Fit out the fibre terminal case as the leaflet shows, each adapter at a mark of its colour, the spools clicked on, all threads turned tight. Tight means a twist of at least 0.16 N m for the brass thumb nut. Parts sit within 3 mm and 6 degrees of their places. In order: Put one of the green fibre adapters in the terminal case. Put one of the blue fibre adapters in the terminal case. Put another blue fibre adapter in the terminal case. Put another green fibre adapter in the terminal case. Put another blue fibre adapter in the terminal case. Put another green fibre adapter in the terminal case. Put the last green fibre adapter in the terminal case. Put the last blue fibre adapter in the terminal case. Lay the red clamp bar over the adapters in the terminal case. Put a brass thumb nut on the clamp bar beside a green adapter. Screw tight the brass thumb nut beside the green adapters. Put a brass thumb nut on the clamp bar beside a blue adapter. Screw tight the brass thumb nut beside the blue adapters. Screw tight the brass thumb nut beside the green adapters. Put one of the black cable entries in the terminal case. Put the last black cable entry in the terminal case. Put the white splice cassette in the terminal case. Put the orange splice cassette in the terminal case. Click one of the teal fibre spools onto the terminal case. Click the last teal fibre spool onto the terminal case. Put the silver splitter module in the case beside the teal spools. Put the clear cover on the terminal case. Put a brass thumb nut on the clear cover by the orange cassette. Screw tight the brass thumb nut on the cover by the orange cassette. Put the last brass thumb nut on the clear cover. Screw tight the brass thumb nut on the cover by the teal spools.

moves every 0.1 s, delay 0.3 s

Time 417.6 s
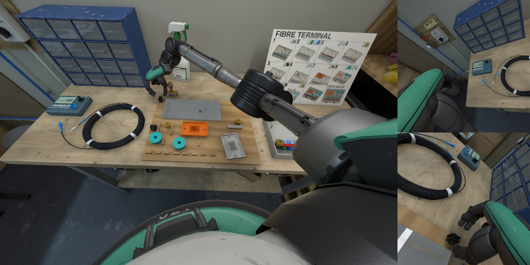C555 R452600374500600500400500509035t515522624i524572625m507572625r490540566l479539559e535553315 L382515278500600500548500412096t515512623i521394624m504394625r487393622l472396602e375524198 E482552

R500500499500520500500
R500500499500519501500
R500499499500519500500
R500500499500520500500
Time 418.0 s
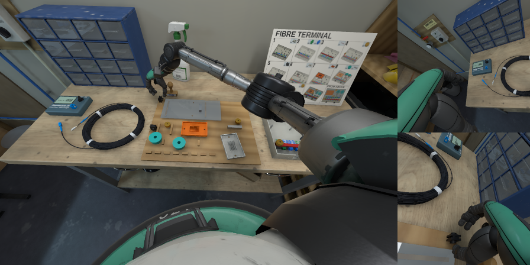C555 R452600374501600500407500536036t515521624i524572625m507572625r490540566l479539559e542554316 L382515278500600500548500412096t515512623i521394624m504394625r487393622l472396602e375524198 E482552

R500499500499520500500
R500500499499519500500
R500499499500519500500
R500500499500520500500
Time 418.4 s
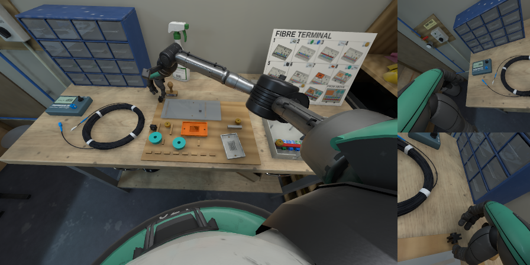C555 R452600374500600500419500558036t515521624i524572625m507572625r490540566l479539559e545555316 L382515278500600500548500412096t515512623i521394624m504394625r487393622l472396602e375524198 E482552

R500500500500520499500
R500500500500519499500e491497500
R500499500500519500500
R501499500500520500500
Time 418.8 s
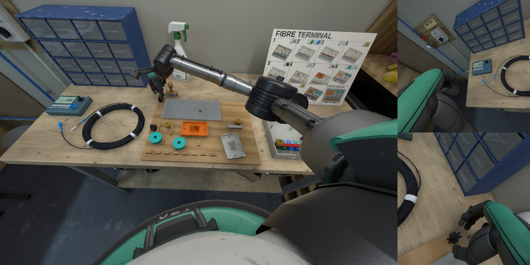C555 R453600374500600500438500579036t515521624i524572625m507572625r490540566l479539559e544556316 L382515278500600500548500412096t515512623i521394624m504394625r487393622l472396602e375524198 E482552

R501500499500520499500
R500500499500519499500
R500500500500519500500
R500499500500518500500
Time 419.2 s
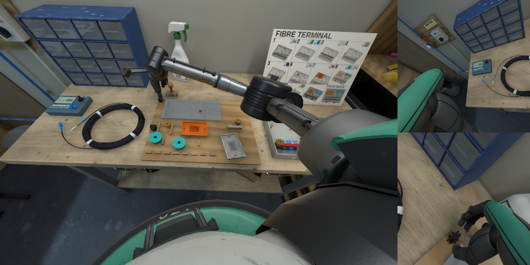C555 R453599374500600500466500594036t515521624i524572625m507572625r490540566l479539559e540555315 L382515278500600500548500412096t515512623i521394624m504394625r487393622l472396602e375524198 E482552

R500499500500512500500
hold
hold
hold
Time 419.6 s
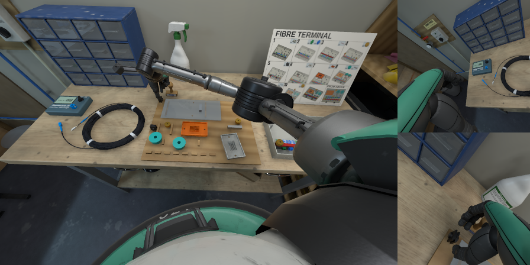C555 R453600374500600500490500600036t515521624i524572625m507572625r490540566l479539559e534555314 L382515278500600500548500412096t515512623i521394624m504394625r487393622l472396602e375524198 E482552

R499507500
R498514501
R498517501
R499514500
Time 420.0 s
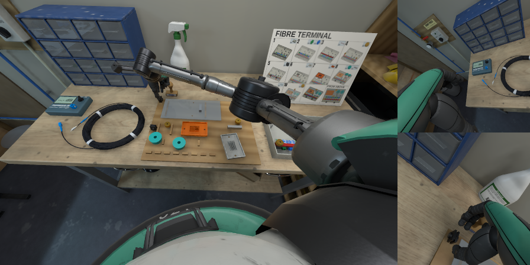C555 R453599374500600500497500600036t515521624i524572625m507572625r490540566l479539559e533555314 L382515278500600500548500412096t515512623i521394624m504394625r487393622l472396602e375524198 E482552

R500508499
hold
hold
Rt500503500i500498500m500497500
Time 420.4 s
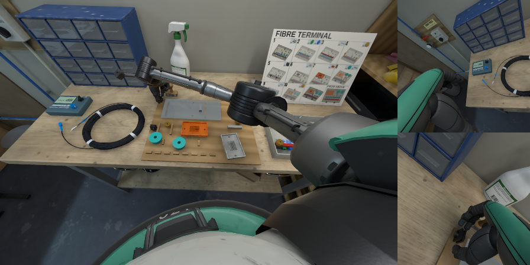C555 R452606374500600500497500600036t515521624i524572625m507572625r490540566l479539559e531557313 L382515278500600500548500412096t515512623i521394624m504394625r487393622l472396602e375524198 E482552

Rt500509500i500492500m500491500
Rt500504500i500496500m500497500
Rt501511498i499495499m500495498r500500498l500500499
Rt500501500i500499500m500497500r500500499l500500501
Rt500503500i500496500m500495500l500500501
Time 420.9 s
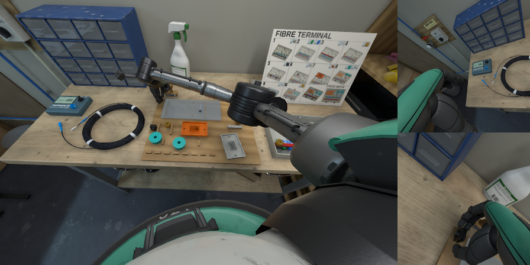C555 R452606374500600500497500600031t515524624i524570625m507569626r490540566l479539559e532557313 L382515278500600500548500412096t515512623i521394624m504394625r487393622l472396602e375524198 E482552

Rt500496501i500497501m500501501r500500501l500500501
Ri500496500
Rt501510498i499497499m499494498r500500499l500500499
Rt502526491i499490496m499486494r500500497l500500497
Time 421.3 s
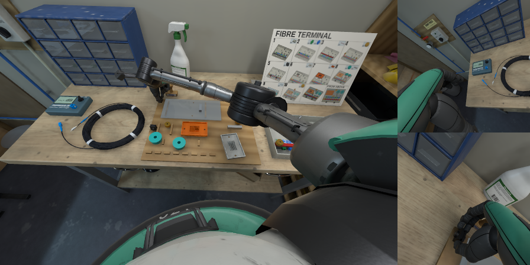C555 R452606374500600500497500600021t515529624i524566625m507565625r490540565l479539559e532557313 L382515278500600500548500412096t515512623i521394624m504394625r487393622l472396602e375524198 E482552

R500499500t504537484i498485494m499480491l501500497
R500494500t503531486i498487495m499482492r500500497e500494502
R500489500t502528488i498489496r500500497l501501497
R501486501t500525490i499493498
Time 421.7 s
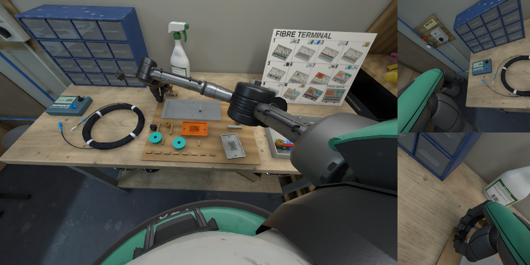C555 R452606374500600500497500600016t516531624i523561624m506564625r490540565l479539559e532557313 L382515278500600500548500412096t515512623i521394624m504394625r487393622l472396602e375524198 E482552

R501488500t499521492i499494498m501482492r500500497
R500492500t498519493i499495498m501485494r500500497l500500498
Rt497515495i499497499m501487495l500500498
Rt497513495i500499499m500488495r500501497l500500498
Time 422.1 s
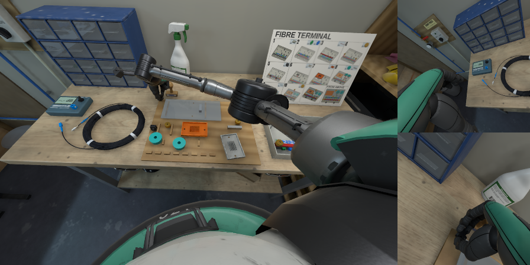C555 R452603374500600500497500600011t518535623i523558623m504564626r490540561l479540555e532556313 L382515278500600500548500412096t515512623i521394624m504394625r487393622l472396602e375524198 E482552

Rt497511496i500501500m500489495l500501498
R500497500t498509497m500489496
R501484500t498511496m500486494r499501499
R504470502t498514495i500499500m500485493l500501499
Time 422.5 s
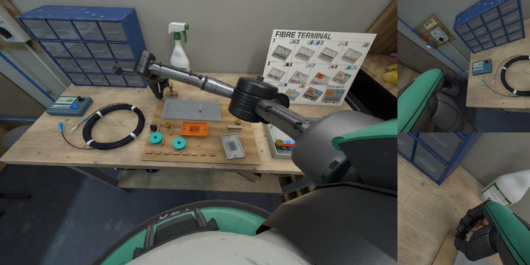C555 R452601374500600500497500600012t517534623i523557623m506565626r490540558l479540553e532555314 L382515278500600500548500412096t515512623i521394624m504394625r487393622l472396602e375524198 E482552

R516462508501500501500t499515495i500498500m500484493r499502499
R529464514502499502500t499518494i500497500m500483493
R543476518504499503500e543496508
R552489520504499504500e552501504
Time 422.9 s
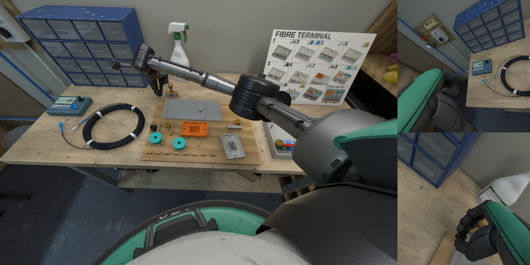C555 R453595374500600500497500600013t516533623i523558623m506565626r490541556l478541551e533553315 L382515278500600500548500412096t515512623i521394624m504394625r487393622l472396602e375524198 E482552

R557497517503498504500t498516495i499500500m499486494e557505499
R558497511502498504500t498514495i499501500m499487494e557505494
R558498504502498504500t498513496i500502500m499488495e558504489
R558499498501499504500t498511496m500488495e558502484
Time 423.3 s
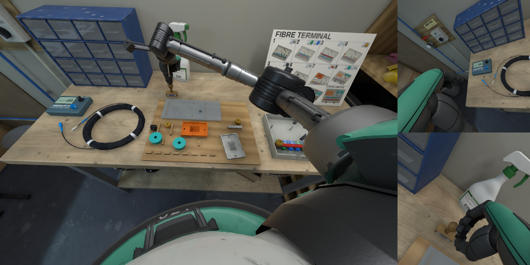C555 R468584382495600505496494600013t516533624i523556624m507565626r490543556l478542551e549551318 L382515278500600500548500412096t515512623i521394624m504394625r487393622l472396602e375524198 E482552

R558502491500499504500t498510497e558500479
R557502485499499505500t498511497m500486494
R554503478497499505500t499513496
R552503473496500505500t499514495
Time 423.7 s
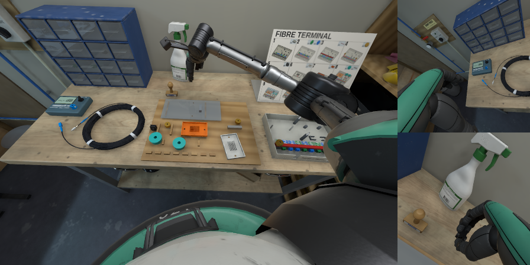C555 R492583385489599508494491599013t515533624i523558623m506565626r490543556l478542551e573553314 L382515278500600500548500412096t515512623i521394624m504394625r487393622l472396602e375524198 E482552

R548503468496500506500
R545503463496501508500
R540503457495502509500t499515495i500499500m499485493
R536507456494502509500t499516495i499498500
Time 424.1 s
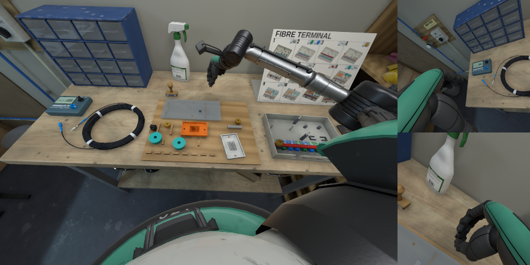C555 R515585377482598506494493600014t515532624i523558624m506564626r490543556l478542551e596550302 L382515278500600500548500412096t515512623i521394624m504394625r487393622l472396602e375524198 E482552

R526522463495502508500t500517495m500484493
R517537474496502506500
R508542487t499516495m500485493
R503536496498500501500t499515495i501500500m499487494
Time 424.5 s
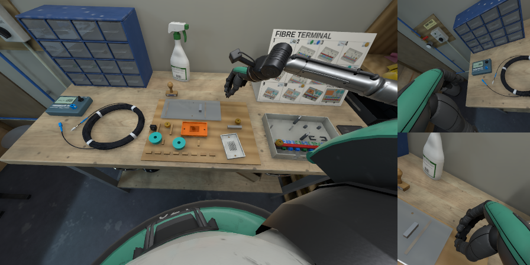C555 R532586361471596501496497600014t515532624i523558624m505564626r490543556l478542551e615537283 L382515278500600500548500412096t515512623i521394624m504394625r487393622l472396602e375524198 E482552

R501524499t499514495i500501500
R501514499t499512496m499488495
R500508499i500501500
R499507500m499487494
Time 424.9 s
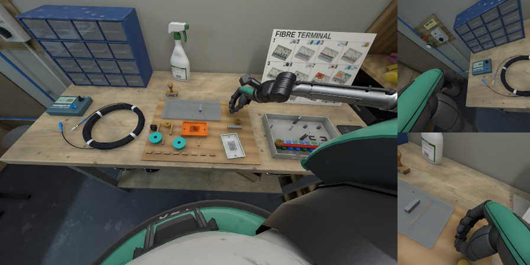C555 R536600354466594499497500600014t515532624i523558624m507564626r490543556l478542551e618533278 L382515278500600500548500412096t515512623i521394624m504394625r487393622l472396602e375524198 E482552

Rt499514496m500486494
R501503500t499515495i500499500m500486494
Rt499517494i500498499m500486494
Rt499518494i500498500
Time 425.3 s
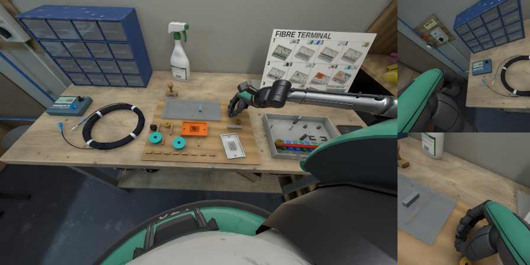C555 R536606354466594498497501600014t515532624i523559624m506564625r490543556l478542551e618535279 L382515278500600500548500412096t515512623i521394624m504394625r487393622l472396602e375524198 E482552

Rt499513496i500499500m499489496
Rt500504499i499500500m500496499
Rt500499500i500501500m500501500
Rt500499500i500502500
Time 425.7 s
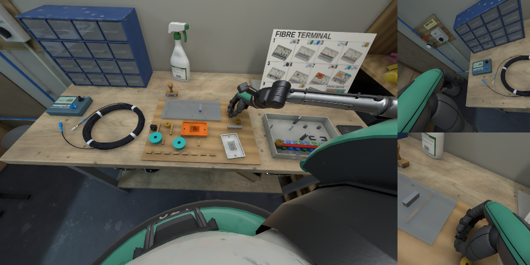C555 R536606354466594498497501600014t516531624i523558624m506563625r490543556l478542551e618535279 L382515278500600500548500412096t515512623i521394624m504394625r487393622l472396602e375524198 E482552

Rt499499500i500503500m500502500
Rt499498500i500503500m500503500
Rt499496500i500506501m500505500r500499501l500499501
Rt499495500i500507501r500497503
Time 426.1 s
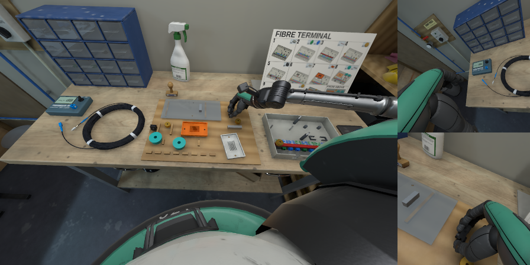C555 R536606353466594498497501600018t516529624i523559624m506565625r490543556l478542551e618535279 L382515278500600500548500412096t515512623i521394624m504394625r487393622l472396602e375524198 E482552

Rt500497500m500502500r500498506l501498505
Ri500504500r500499504l501499503
R500498500r500500503l501499506
R500491500i501501500r500500502
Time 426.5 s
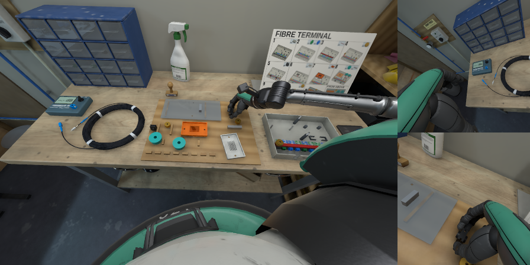C555 R536607353466594498497501600026t515526624i523565625m506569625r490541557l478541552e618535279 L382515278500600500548500412096t515512623i521394624m504394625r487393622l472396602e375524198 E482552

R500484500501499500500t500498500i500502500m500501500l500499504
R499484501501493498500r500500502l500500502
R499489501501487497500r500500502
R500495502501483496500m500501500r500500502
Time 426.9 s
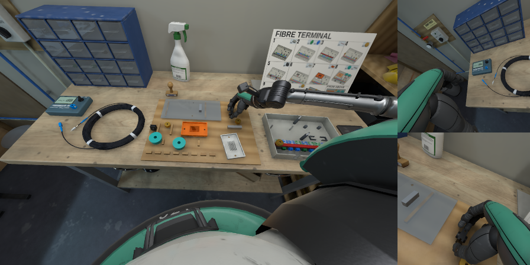C555 R536605353466594498497501600030t515524624i523569625m506570625r490540562l479539557e618535279 L382515278500600500548500412096t515512623i521394624m504394625r487393622l472396602e375524198 E482552

R500498501501482496500r500500502
R499499501501482496500
R499499501502482496500
R499499501503481496500
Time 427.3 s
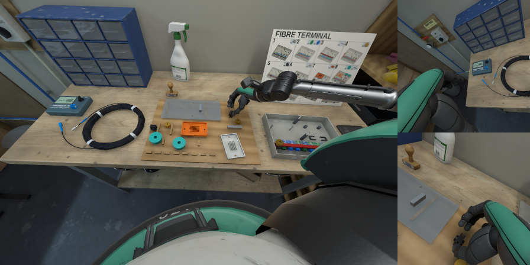C555 R536601354471595494482500598033t515523624i523571625m506571625r490540564l478539559e618533278 L382515278500600500548500412096t515512623i521394624m504394625r487393622l472396602e375524198 E482552

R499499500503481496500
R499499500503482496500
R500500500503482496500
R500500500503482496500
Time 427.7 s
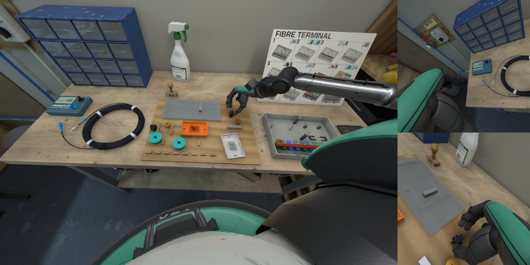C555 R536601354479597490456500590033t515523624i523571625m506571625r490540566l478539559e618535280 L382515278500600500548500412096t515512623i521394624m504394625r487393622l472396602e375524198 E482552

R499500500503482496500
R499499500504482496500
R499499500504481497500
R500500500504481497500
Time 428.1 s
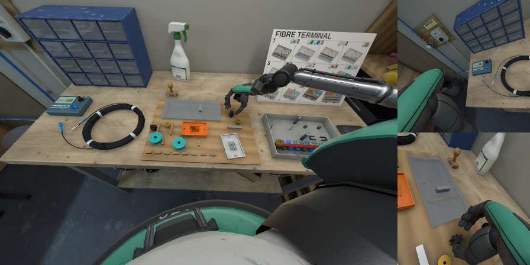C555 R536601353487599489434500575033t515523624i523571625m506571625r490540566l478539559e617537281 L382515278500600500548500412096t515512623i521394624m504394625r487393622l472396602e375524198 E482552

R500500499504482497500
R500500499504482498500
R500499500504482498500e497502505
R500500500505482499500
